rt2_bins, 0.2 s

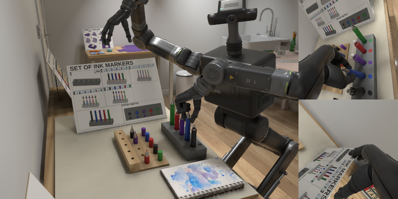R 450 -339 372, 0 0 -100, 100 0 0, 96, tips 15 -12 123, 21 106 124, 4 106 125, -13 107 122, -28 104 102. L 414 84 138, 0 0 -100, -24 97 0, 4, tips 16 -33 124, 16 -59 126, 7 -45 63, -10 -43 56, -22 -42 51. Base. Camera 1026 709 536, -54 -77 -35, -81 58 -2

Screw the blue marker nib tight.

0 128 128 128 128 128 128 0 128 128 128 128 128 128 128 128 128 128 128 128 128 128 128 128 128 129 128 127 74 255 128 128 128 128 128 128 128 128 128 128 128 128 128 128 128 128 128 128
